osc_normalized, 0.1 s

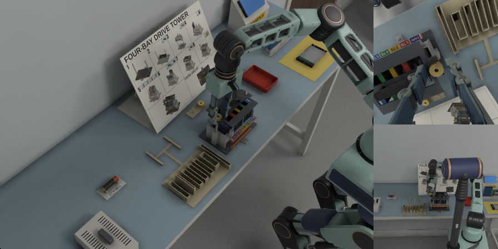R 444 318 153, 0 1 -100, 3 100 1, 35. Base. Camera -147 1064 1212, 45 -46 -76, -68 -73 4

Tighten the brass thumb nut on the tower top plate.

[-0.003, -0.001, 0.000, 0.001, 0.000, 0.332, 0.49, 0.000, 0.000, 0.000]
